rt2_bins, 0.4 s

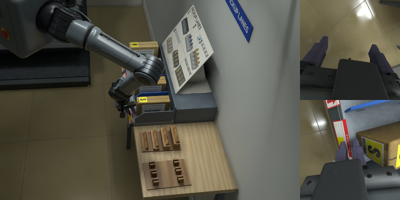R 312 -349 42, 40 -10 -91, 67 -64 37, 16. L 537 315 154, 0 0 -100, 0 -100 0, 94. Base. Camera -671 -1137 1397, 58 40 -71, 62 -78 7

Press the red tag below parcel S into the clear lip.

0 126 130 131 129 128 128 212 128 128 128 128 128 128 0 128 128 128
